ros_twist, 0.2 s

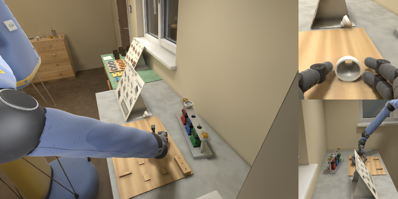R 688 -376 781, 20 80 -56, 97 -24 -1, 60, tips 0 -42 177, 15 41 179, -15 40 178. Base. Camera 462 -1011 1471, 27 79 -54, 94 -34 -4

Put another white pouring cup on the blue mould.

twist: {linear: {x: 0.000, y: 0.000, z: 0.000}, angular: {x: 0.00, y: 0.00, z: 0.00}}
gripper: {position: 0.052}
thumb: {thumb_x: 0.000, thumb_y: 0.025, thumb_z: -0.003}
index: {index_x: 0.000, index_y: -0.027, index_z: -0.005}
middle: {middle_x: 0.000, middle_y: -0.021, middle_z: 0.000}
cmd_vel: {linear: {x: 0.000, y: 0.000}, angular: {z: 0.00}}
